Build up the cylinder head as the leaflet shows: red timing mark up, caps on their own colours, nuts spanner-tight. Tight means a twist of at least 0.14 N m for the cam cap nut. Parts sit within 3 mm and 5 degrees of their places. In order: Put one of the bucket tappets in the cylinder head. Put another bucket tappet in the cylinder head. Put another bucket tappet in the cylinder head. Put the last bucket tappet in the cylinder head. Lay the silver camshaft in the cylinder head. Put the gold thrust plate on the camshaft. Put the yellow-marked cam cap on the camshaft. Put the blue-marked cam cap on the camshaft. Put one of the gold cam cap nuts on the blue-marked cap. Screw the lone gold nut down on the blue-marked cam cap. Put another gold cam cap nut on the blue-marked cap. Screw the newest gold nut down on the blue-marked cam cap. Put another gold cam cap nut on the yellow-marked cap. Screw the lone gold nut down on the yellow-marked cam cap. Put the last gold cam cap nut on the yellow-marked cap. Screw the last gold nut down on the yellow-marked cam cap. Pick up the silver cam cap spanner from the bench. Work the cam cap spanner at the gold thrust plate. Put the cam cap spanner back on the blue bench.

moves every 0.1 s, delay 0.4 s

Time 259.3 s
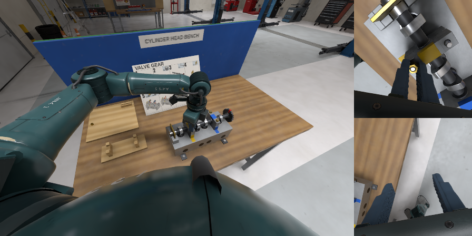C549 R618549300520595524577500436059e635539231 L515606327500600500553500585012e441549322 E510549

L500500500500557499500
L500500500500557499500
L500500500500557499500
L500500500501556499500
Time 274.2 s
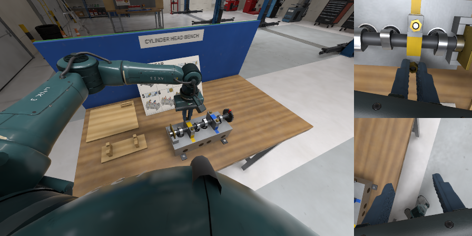C549 R618550300520595524577500436059e635539230 L510605341500600501401500489012e438541323 E510549

L500500499500535501500
hold
hold
hold
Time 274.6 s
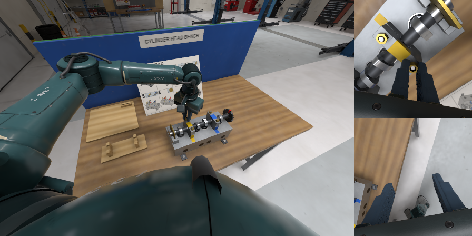C549 R618550300520595524577500436059e635539230 L510605341500600501424499565012e438541323 E510549

L500500499500500500510
L500500499500500500509
hold
hold
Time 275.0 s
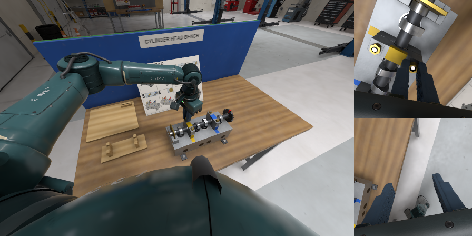C549 R618550300520595524577500436059e635539230 L510605341500600501439499579012e438541323 E510549

L500500501500487500500
L500500501500464500500
L500500500500446500500e500498500
L500500500500440500500
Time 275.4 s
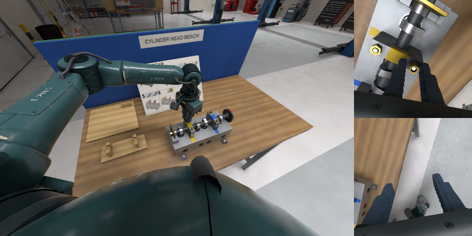C549 R618549300520595524577500436059e635539230 L510605341500600501440499580021e438541323 E510549

L500500500500440500500
L500500500500440500500
L500500500500440499500
L500500500500439499500
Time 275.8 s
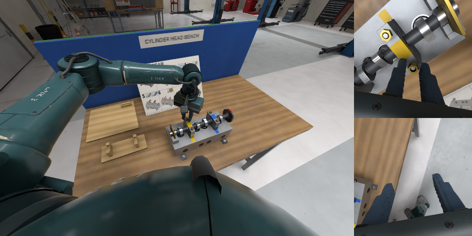C549 R618550300520595524577500436059e635539230 L510605341499600501407499536021e438541323 E510549

L500500500500439500500e499497500
L500500500500439500500
L500500500500440500500
L500500500500440500500
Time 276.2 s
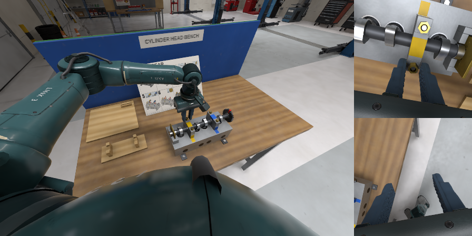C549 R618550300520595524577500436059e635539230 L510605341500600501412500452021e438541323 E510549

L500500500500439500500
L500500500501439500500
L500500500501440500500
L500500500500440499500
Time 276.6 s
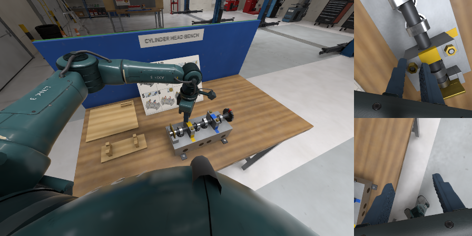C549 R618549300520595524577500436059e635539231 L510605341499600501480501402021e438540323 E510549

L500500500500440499500
L500500500500440500500
L500500500500440500500
L500500500500439500500
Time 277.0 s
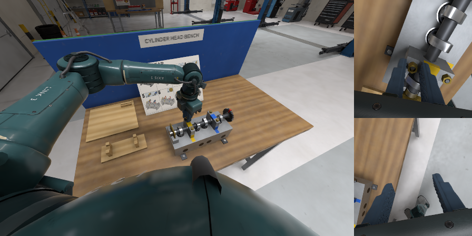C549 R618549300520595524577500436059e635539231 L510605341499600501562502422021e439540323 E510549

L500500500500439500500e500497500
L500500500500440500500
L500500500500440500500
L500500500500440500500
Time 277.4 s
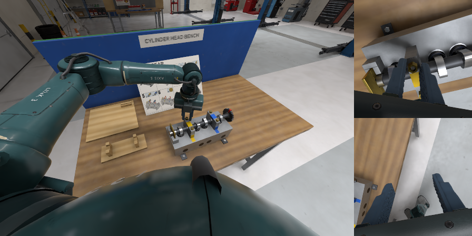C549 R618549300520595524577500436059e635539231 L510605341499600501600501497021e438541323 E510549

L500500500500452500500
L500500500500476500500
L500500500500493500500
hold
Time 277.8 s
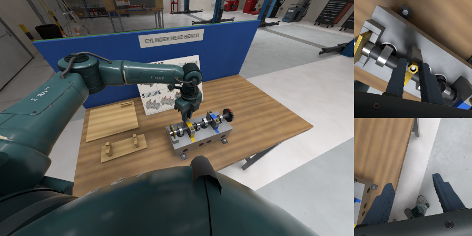C549 R618549300520595524577500436059e635539231 L510605341499600501566500575021e439541323 E510549

hold
L500500500500501500479
hold
hold
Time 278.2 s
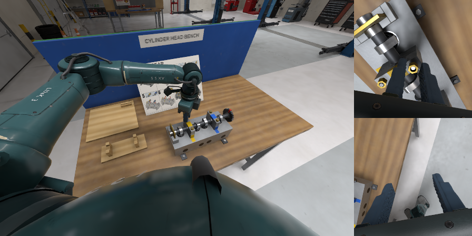C549 R618549300520595524577500436059e635539231 L510605341499600501538500592021e439541323 E510549

hold
L500500500500513500500
L500500500500536500500
L500500500500554500500
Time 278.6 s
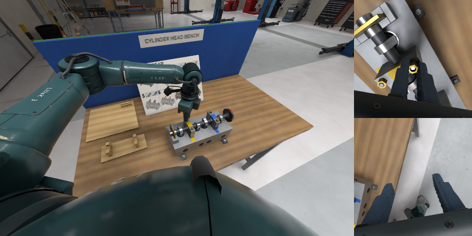C549 R618549300520595524577500436059e635539231 L510605341499600501539500592012e439541323 E510549

L500500500500559500500
L500500500500560500500
L500500500500560500500
L500500500500560500500
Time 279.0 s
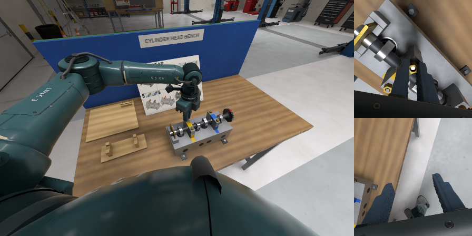C549 R618549300520595524577500436059e635539231 L510605341499600501567500574012e439541323 E510549

L500500500500561500500
L500500500500561500500
L500500500500560500500e500496500
L500500500500560501500
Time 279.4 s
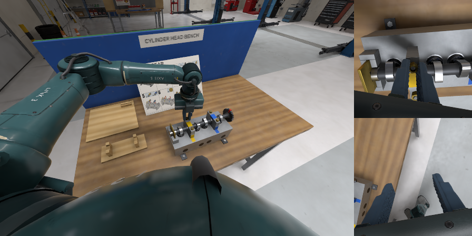C549 R618549300520595524577500436059e635539231 L510605341499600501600501497012e438541323 E510549

L500500500500560501500
L500500500500561500500
L500500500500560500500
L500500500500560500500
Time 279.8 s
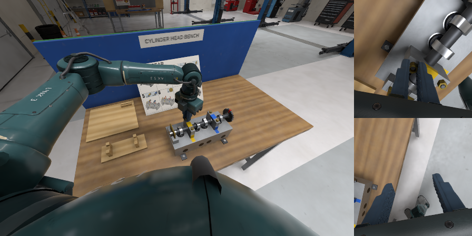C549 R618549300520595524577500437059e635539230 L510605341500600501562501422012e438541323 E510549

L500500500500560500500
L500500500500561500500
L500500500500561501500
L500500500500560501500
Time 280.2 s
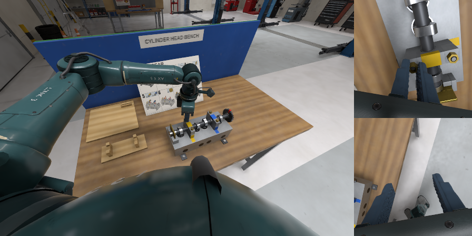C549 R618549300520595524577500436059e635539230 L510605341500600501480501402012e438541323 E510549

L500500500500561500500
L500500500500560500500
L500500500500561500500
L500500500500561500500
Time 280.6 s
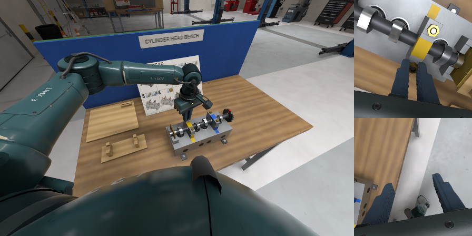C549 R618549300520595524577500436059e635539230 L510605341499600501412500453012e438541323 E510549

L500500500500561501500
L500500500500547501500
L500500500500524500500
L500500500500507500500
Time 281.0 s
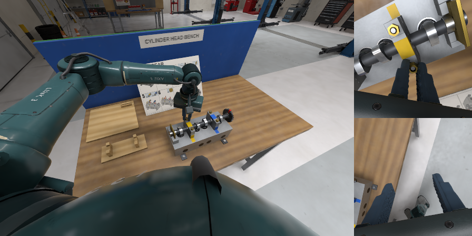C549 R618549300520595524577500436059e635539230 L510606341500600501407499537012e438541323 E510549

hold
hold
L500500500500500500510
L500500500500500500509
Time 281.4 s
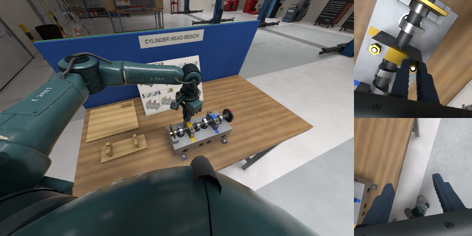C549 R618549300520595524577500436059e635539230 L510606341500600501440499580012e438541323 E510549

hold
hold
L500500500500486500500e500497500
L500500500500463500500
L500500500500447500500
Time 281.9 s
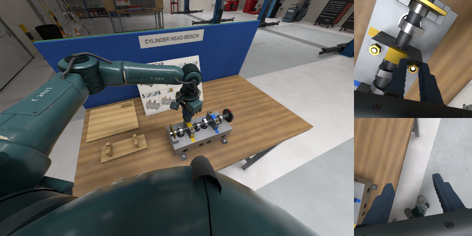C549 R618549300520595524577500436059e635539230 L510606341499600501440499580021e438541323 E510549

L500501500500441500500
L500500500500439500500
L500500500500439500500
L500500500500440500500
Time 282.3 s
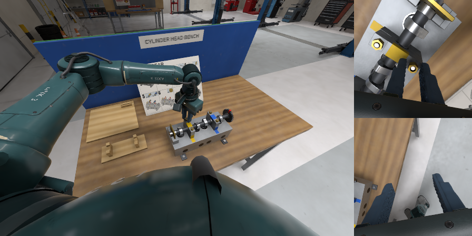C549 R618550300520595524577500436059e635539230 L510606341499600501423499563021e439541323 E510549

L500500500500439500500e499498500
L500500500501440500500
L500500500501440500500
L500500500500440499500
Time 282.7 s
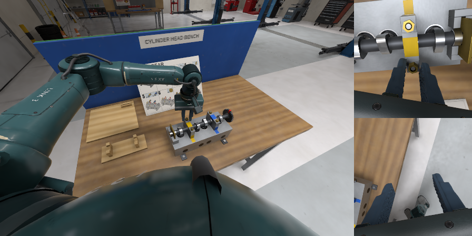C549 R618550300520595524577500436059e635539230 L510606341499600501401499483021e439542323 E510549

L500500500500439499500
L500500500500440500500
L501500499500440500500
L500500500500440500500
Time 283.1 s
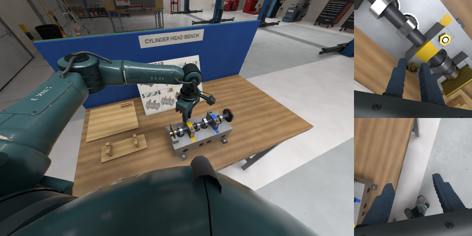C549 R618549300520595524577500437059e635539230 L510605341499600501450501414021e439541323 E510549

L500500500500440500500e500498500
L500500500500439500500
L500500500501439500500
L500500500500439500500
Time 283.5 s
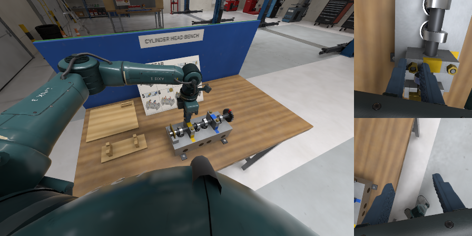C549 R618549300520595524577500436059e635539230 L510605341499600501544501410021e438542323 E510549

L500500500500440500500
L500500500500440500500
L500500500501439500500
L500500500500439500500
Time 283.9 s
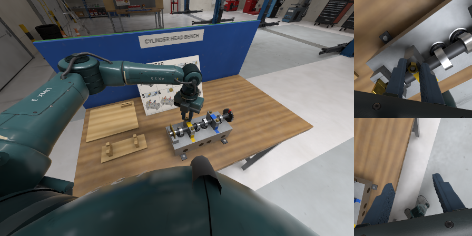C549 R618549300520595524577500436059e635539230 L510606341499600501594501466021e439541323 E510549

L500500500500440499500e499499500
L500500500500453500500
L500500500500476500500
L500500500500493500500
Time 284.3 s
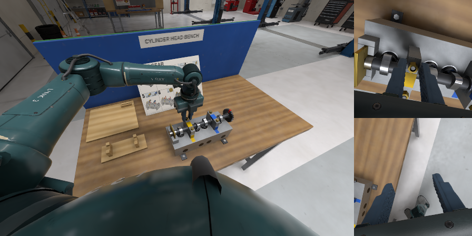C549 R618549300520595524577500436059e635539230 L510605341499600501587500550021e439542323 E510549

hold
hold
L500500500500500500479
hold
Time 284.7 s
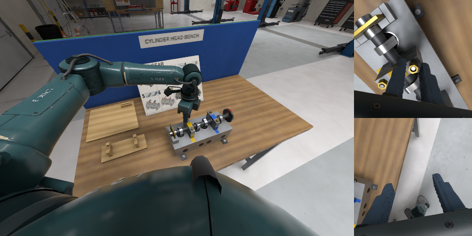C549 R618549300520595524577500436059e635539230 L510606341499600501539500592021e439542323 E510549

hold
hold
hold
hold
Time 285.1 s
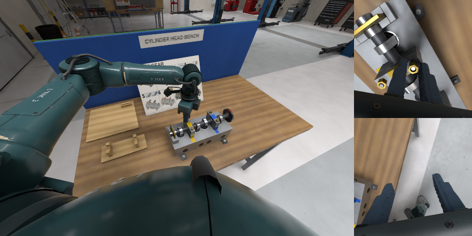C549 R618549300520595524577500436059e635539230 L510606341499600501539499592014e438542323 E510549

L500500500500513500500
L500500500500536500500
L500500500500554500500
L500500500500560500500
L500500500500561500500
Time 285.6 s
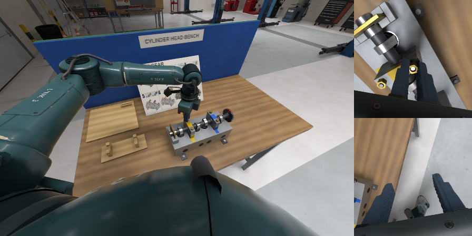C549 R618549300520595524577500436059e635539230 L510606341499600501544499590012e438542323 E510549

L500500500500560501500
L500500500500560501500
L500500500500561500500
L500500500500561500500
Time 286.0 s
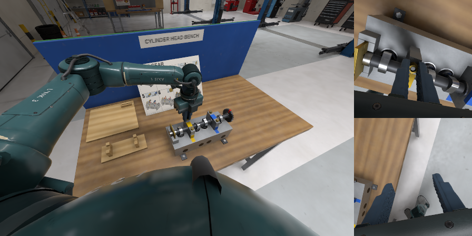C549 R618549300520595524577500436059e635539230 L510606341499600501592500539012e438542323 E510549

L500500500500560500500
L500500500500560500500
L500500500500560500500e500496500
Re500501501 L500500500500561500500
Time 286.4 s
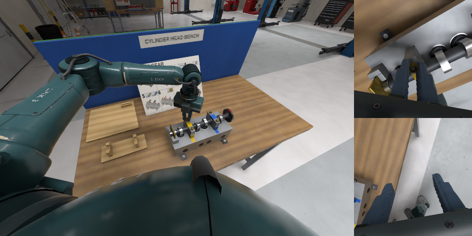C549 R618549300520595524577500436059e635539230 L510606341499600501584501446012e438542323 E510549

L500500500500561501500
L500500500500560501500
L500500500500560500500
L500500500500561500500
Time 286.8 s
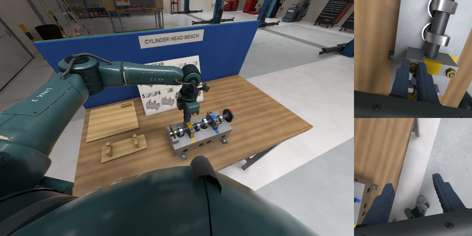C549 R618550300520595524577500436059e635539230 L510606341500600501523501403012e438542323 E510549

L500500500500561500500
L500500500500560500500
L500500500500560500500
L500500500500561501500
